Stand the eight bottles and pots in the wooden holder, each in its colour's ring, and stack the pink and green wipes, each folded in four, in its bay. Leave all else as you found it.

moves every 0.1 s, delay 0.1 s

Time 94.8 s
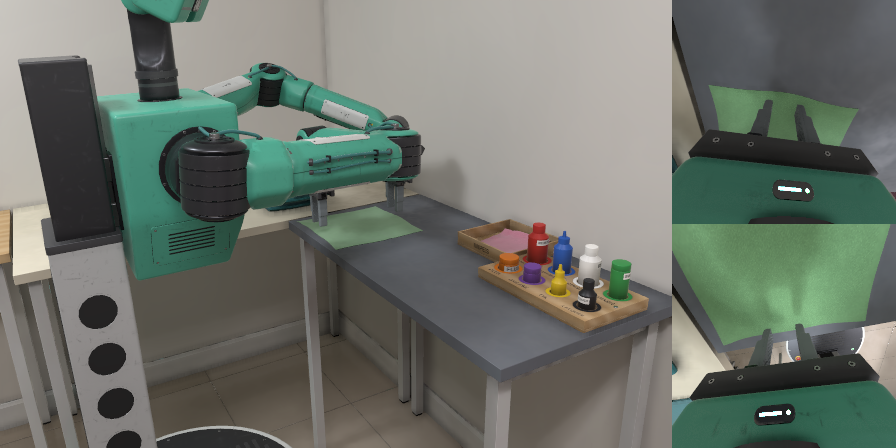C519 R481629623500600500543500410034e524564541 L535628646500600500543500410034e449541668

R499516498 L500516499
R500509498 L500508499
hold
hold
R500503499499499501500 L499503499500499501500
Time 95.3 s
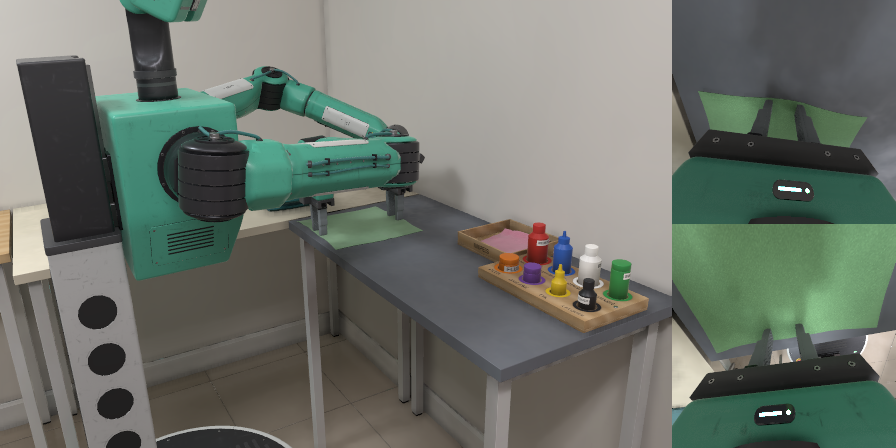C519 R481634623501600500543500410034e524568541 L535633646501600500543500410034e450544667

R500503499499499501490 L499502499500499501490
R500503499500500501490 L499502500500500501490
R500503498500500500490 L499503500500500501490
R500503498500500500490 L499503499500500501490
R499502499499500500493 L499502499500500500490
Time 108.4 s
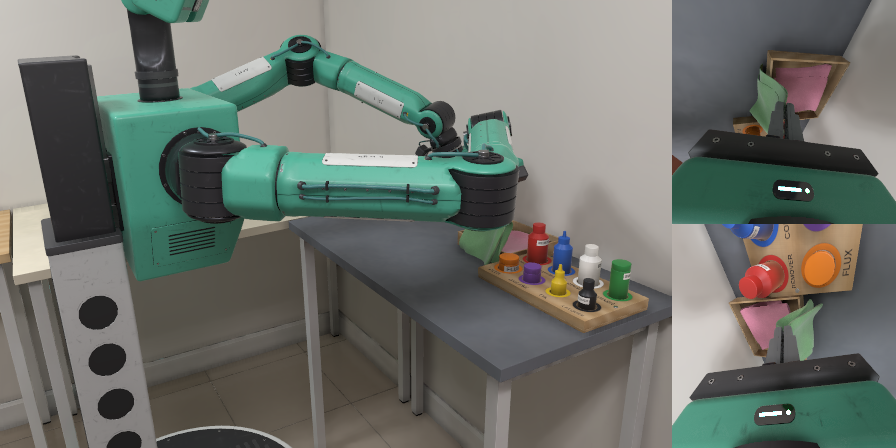C519 R588609563526594523416534458002e547560459 L576608585540591491584467542003e475524631

R541517522504500491500 L541518524505500491500
R538521521503500493500 L538521523504500494500
R534525519 L534526520502500496500
R525526515 L525527516
R516522510 L515524512
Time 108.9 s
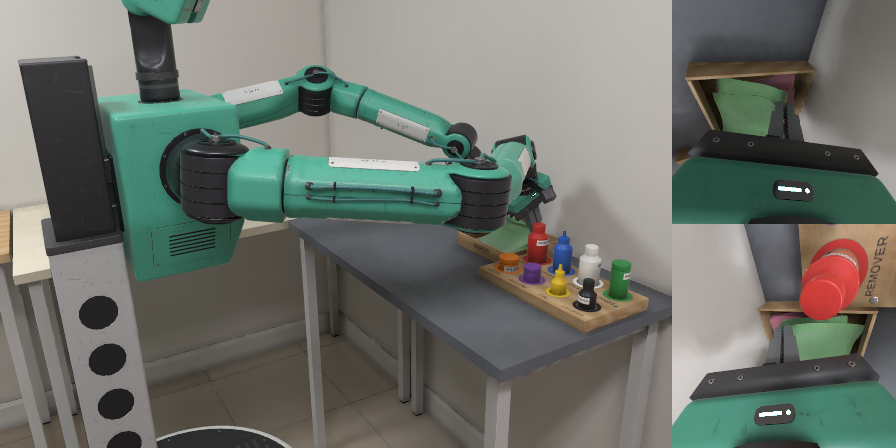C519 R609622573536589528420545460002e548566472 L597620595550587496580456540003e483541624

R507513506 L507514507
R501504503501500499515 L501505504501499499514
hold
R498498500
L499498500
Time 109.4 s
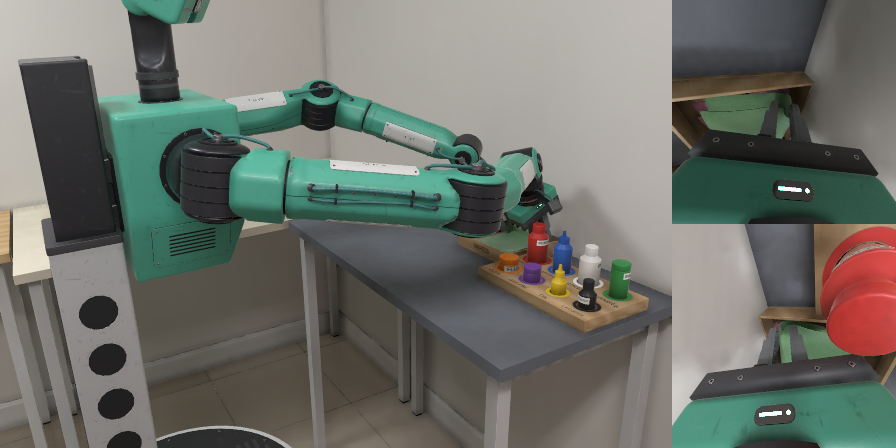C519 R612627575536589529421546460017e548569477 L600625597551586497579454540017e485550621

R499497500
L498498500
hold
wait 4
R498499501 L497499501
hold
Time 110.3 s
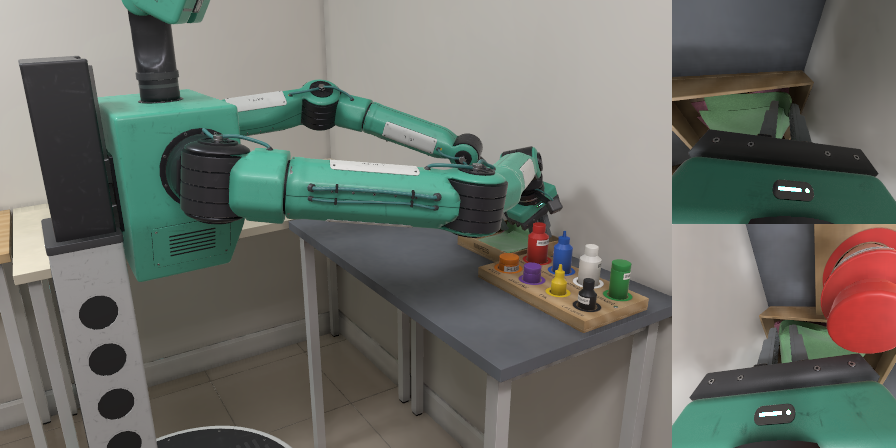C519 R612626575537589529420546460017e548569477 L600625597551586497579454540017e485550621

hold
R499498501 L498498500
hold
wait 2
R498492500 L497479501500501500500
R498486500 L496459501
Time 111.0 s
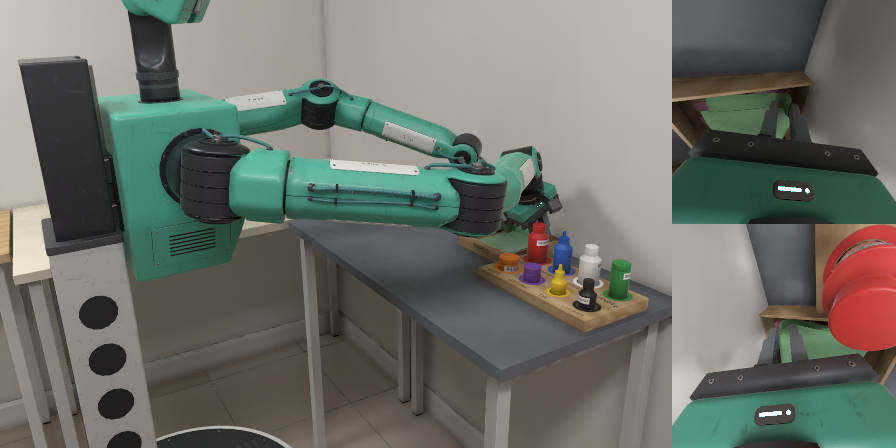C519 R612626576536589529420546460017e548569477 L600625597551586497579454540017e485549621

R498481500 L493446501499503500500
R497479498 L489446500499505501533
R495475493 L486446502500507501500
R492470488500501501533 L481451501500510501500
R487463480499502501500 L472467501499518501500
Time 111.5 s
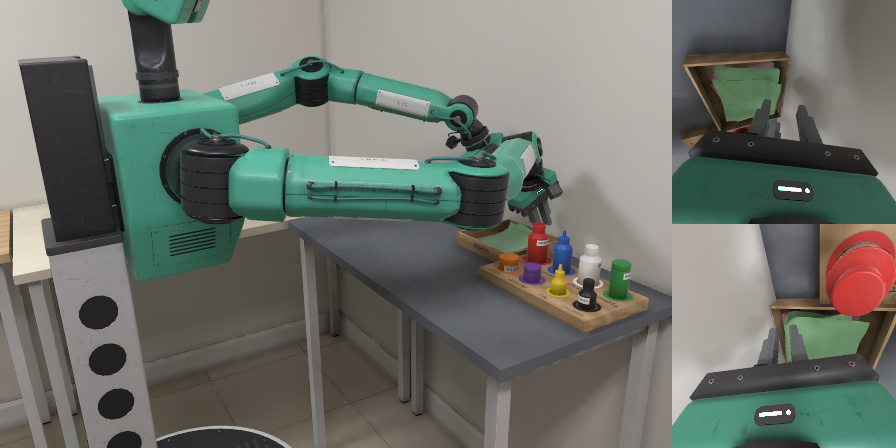C519 R611617574537589529421546460017e548565475 L596600598550587493582455535049e480534627

R483460474499502502500 L465486501499525502500
R482465473499502502500e498482473 L464498501500531503500
R483474475499502503500 L467500499500534503500
R484481478499503503500 L470501497500535503500
R485485482500503503500 L473502497500535503500
